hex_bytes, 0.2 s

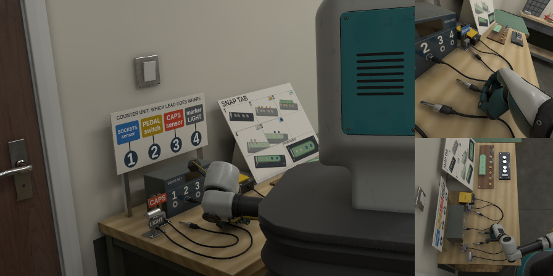R 14 541 1217, -27 93 25, 66 -1 75, 0, tips 18 37 106, 19 51 108, 7 44 69, -9 40 62, -21 39 55. Base. Camera 540, -2 24 97, 100 7 0

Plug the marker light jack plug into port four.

878820749800800800FFF7FE7D68187FB8198168008017EA8017FF7EE7F78007F2800800800
